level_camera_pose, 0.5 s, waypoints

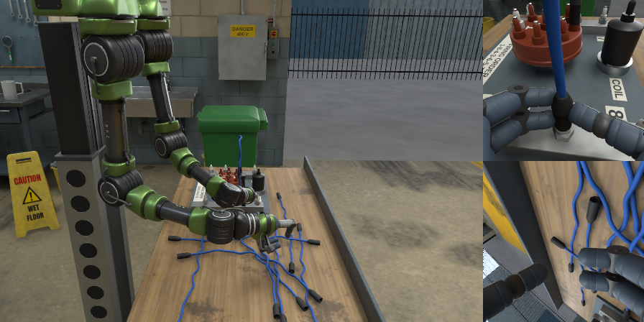R 134 622 936, 59 68 44, -76 65 2, 26, tips 0 -22 129, 12 21 130, -12 21 131. L 1 669 1343, -12 39 91, 99 10 9, 9, tips 0 12 127, 12 -14 130, -12 -14 130. Base. Camera 750, 0 36 93, 100 -1 0
R534655484559568544424565502026t500500500i500500500m500500500 L500667586488539591599510509009t500500500i500500500m500500500 B500500500

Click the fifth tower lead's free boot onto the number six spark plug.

R534656484559568544424565502025t500501499 L500668586487539591599511509000t500498498i500503500m500502499 B500499500
